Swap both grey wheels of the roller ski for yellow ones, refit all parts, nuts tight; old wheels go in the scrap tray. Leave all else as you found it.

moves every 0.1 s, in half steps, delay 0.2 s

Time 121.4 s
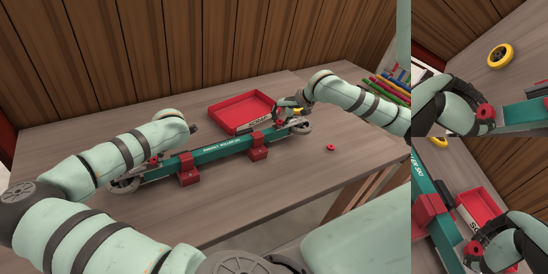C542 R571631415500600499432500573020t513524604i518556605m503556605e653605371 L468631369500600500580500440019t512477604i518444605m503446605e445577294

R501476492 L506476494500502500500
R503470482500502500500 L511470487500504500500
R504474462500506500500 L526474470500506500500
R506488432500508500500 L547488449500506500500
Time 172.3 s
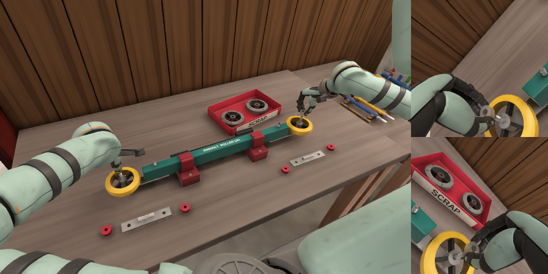C542 R594628426501600500459500591013t514527604i518554605m503551604e666598366 L445628359500600500541500409012t513474604i518448605m503450604e438563267

R504506496 L502506498
R504508498e498516496 L502508496
R502508498500500502500 L500508496
R500508498 L500506498
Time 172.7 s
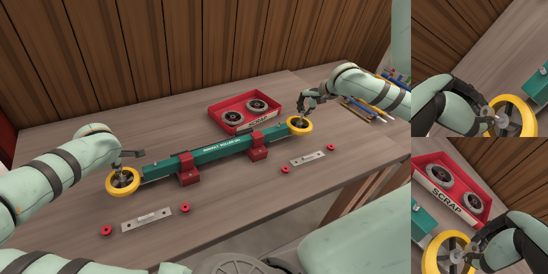C542 R594629426501600500459500591013t513527604i518554605m503551604e666600366 L445629359500600500541500409013t513474604i518448605m503450604e438564268

R500506498 L502506500
R502504498 L502504498
hold
hold
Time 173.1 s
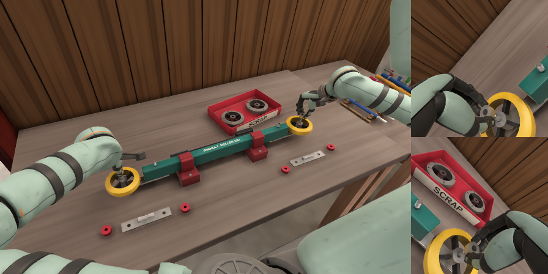C542 R594631426500600500459500591013t513527604i518554605m503551604e666601365 L445631359500600500541500409012t513474604i518448605m503450604e438565268

hold
R500502498 L500504498
R500508498 L500508498
R502510498 L502508498
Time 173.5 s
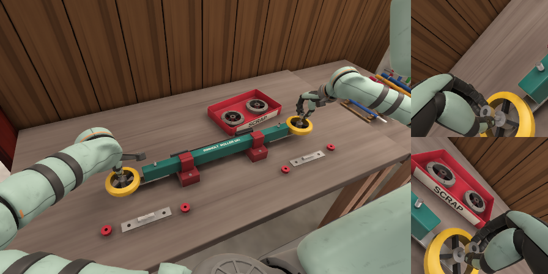C542 R594632426500600500459500591013t513527604i518554605m503551604e666601365 L445632359500600500541500409012t513474604i518448605m503450604e438565268

R502508498 L502508498
R500506498 L502508498
R500504498 L500506498
hold
